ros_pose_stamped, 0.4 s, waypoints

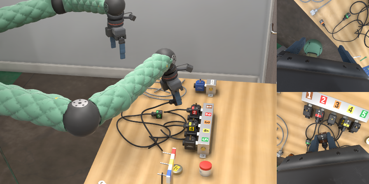R 904 -377 147, 26 -1 -97, -5 -100 0, 27. L 745 -112 294, 0 0 -100, 0 -100 0, 110. Camera 205 -1808 1148, 30 80 -52, 93 -37 -4
right_pose: {position: {x: 0.9037, y: -0.3768, z: 0.1467}, orientation: {x: 0.991, y: -0.027, z: 0.129, w: 0.004}}
right_gripper: {position: 0.0272}
left_pose: {position: {x: 0.7453, y: -0.1123, z: 0.2943}, orientation: {x: -1.000, y: 0.000, z: 0.001, w: 0.001}}
left_gripper: {position: 0.1100}

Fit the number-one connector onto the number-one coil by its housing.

right_pose: {position: {x: 0.9908, y: -0.3409, z: 0.1253}, orientation: {x: 0.966, y: -0.223, z: 0.127, w: 0.030}}
right_gripper: {position: 0.0004}
left_pose: {position: {x: 0.7455, y: -0.1122, z: 0.2941}, orientation: {x: -1.000, y: -0.001, z: 0.001, w: 0.001}}
